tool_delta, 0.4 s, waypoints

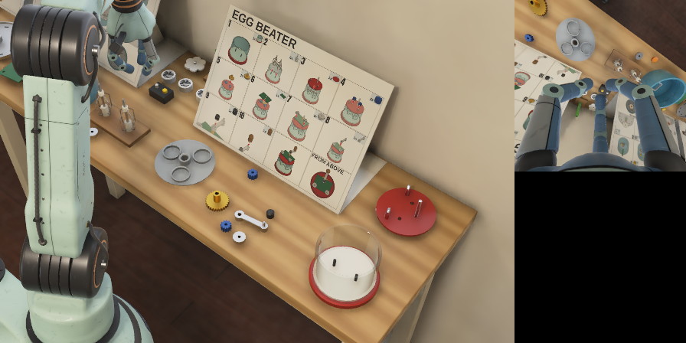R -247 928 1080, 0 100 0, -77 1 64, 21, tips 0 -21 146, 15 9 146, -15 9 146. Base. Camera 1170, 0 76 65, 100 0 0

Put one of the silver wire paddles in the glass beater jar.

R510568590499499501501t500502500i501500501m499500501 B500500500
